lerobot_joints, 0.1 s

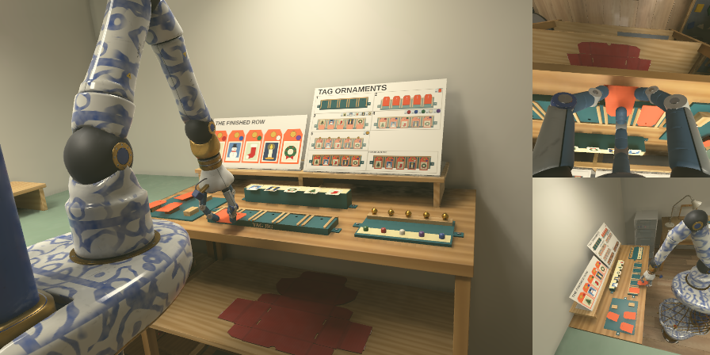R joints -6 23 -4 137 0 6 -61, 431 6 904, 24 -2 -97, 44 90 9, 36, tips 0 -29 146, 23 17 146, -17 10 144. Torso joints 584. Base. Camera -402 -580 1248, 85 46 -24, 46 -89 -9
{"j1.pos": -5.8, "j2.pos": 23.3, "j3.pos": -4.1, "j4.pos": 136.7, "j5.pos": -0.5, "j6.pos": 6.4, "j7.pos": -60.8, "grip.pos": 25, "thumb_x.pos": 0.0, "thumb_y.pos": -29.1, "thumb_z.pos": 146.1, "index_x.pos": 23.0, "index_y.pos": 17.2, "index_z.pos": 145.9, "middle_x.pos": -17.0, "middle_y.pos": 9.8, "middle_z.pos": 144.1, "t1.pos": 584.3, "forward.pos": 0.0, "left.pos": 0.0, "turn_left.pos": 0.0}

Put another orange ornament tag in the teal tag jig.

{"j1.pos": -4.3, "j2.pos": 26.2, "j3.pos": -2.9, "j4.pos": 134.6, "j5.pos": -0.4, "j6.pos": 6.6, "j7.pos": -61.2, "grip.pos": 15, "thumb_x.pos": 0.0, "thumb_y.pos": -23.2, "thumb_z.pos": 144.4, "index_x.pos": 18.1, "index_y.pos": 10.6, "index_z.pos": 143.8, "middle_x.pos": -16.8, "middle_y.pos": 9.1, "middle_z.pos": 143.8, "t1.pos": 584.3, "forward.pos": 0.0, "left.pos": 0.0, "turn_left.pos": 0.0}
